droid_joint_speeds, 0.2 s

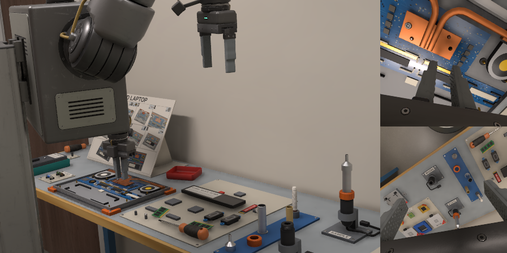R joints 153 12 -126 129 -38 37 -156, 369 -114 1291, 0 0 -100, 0 100 0, 110. L joints 66 80 -115 103 -43 -14 -39, 295 552 858, 0 0 -100, 54 -84 0, 20. Torso joints 879. Base. Camera -189 -1300 1457, 36 90 -23, 92 -39 -6

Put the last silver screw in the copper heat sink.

[0.00, 0.00, 0.00, 0.00, 0.00, 0.00, -0.01, 0.00, -0.11, -0.19, 0.10, 0.44, -0.13, -0.43, 1.24, 0.82, 0.000, 0.000, 0.000, 0.00]
